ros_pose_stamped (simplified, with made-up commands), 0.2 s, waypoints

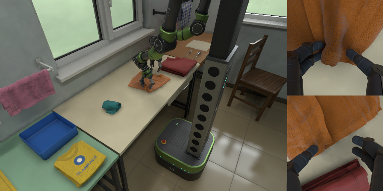R 401 -107 231, 17 0 -98, 92 -35 16, 64, tips 0 -41 145, 12 40 147, -12 40 146. L 355 93 177, 1 0 -100, -100 -3 -1, 41, tips 0 29 145, 12 -30 146, -12 -29 146. Base. Camera -282 1031 979, 46 -64 -62, -82 -57 -3
right_pose: {position: {x: 0.4009, y: -0.1074, z: 0.2313}, orientation: {x: 0.818, y: 0.568, z: 0.072, w: 0.048}}
right_gripper: {position: 0.0637}
right_thumb: {thumb_x: 0.0000, thumb_y: -0.0412, thumb_z: 0.1450}
right_index: {index_x: 0.0115, index_y: 0.0395, index_z: 0.1466}
right_middle: {middle_x: -0.0115, middle_y: 0.0398, middle_z: 0.1465}
left_pose: {position: {x: 0.3549, y: 0.0933, z: 0.1773}, orientation: {x: -0.717, y: 0.697, z: -0.002, w: 0.003}}
left_gripper: {position: 0.0415}
left_thumb: {thumb_x: 0.0000, thumb_y: 0.0292, thumb_z: 0.1449}
left_index: {index_x: 0.0115, index_y: -0.0296, index_z: 0.1463}
left_middle: {middle_x: -0.0115, middle_y: -0.0292, middle_z: 0.1464}
base: {forward: 0.0000, left: 0.0000, turn_left: 0.000}

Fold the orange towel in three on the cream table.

right_pose: {position: {x: 0.3757, y: -0.1056, z: 0.2318}, orientation: {x: 0.811, y: 0.579, z: 0.069, w: 0.049}}
right_gripper: {position: 0.0600}
right_thumb: {thumb_x: 0.0000, thumb_y: -0.0382, thumb_z: 0.1451}
right_index: {index_x: 0.0115, index_y: 0.0375, index_z: 0.1466}
right_middle: {middle_x: -0.0115, middle_y: 0.0378, middle_z: 0.1465}
left_pose: {position: {x: 0.3535, y: 0.0932, z: 0.1988}, orientation: {x: -0.717, y: 0.697, z: -0.002, w: 0.003}}
left_gripper: {position: 0.0574}
left_thumb: {thumb_x: 0.0000, thumb_y: 0.0378, thumb_z: 0.1454}
left_index: {index_x: 0.0115, index_y: -0.0358, index_z: 0.1463}
left_middle: {middle_x: -0.0115, middle_y: -0.0369, middle_z: 0.1460}
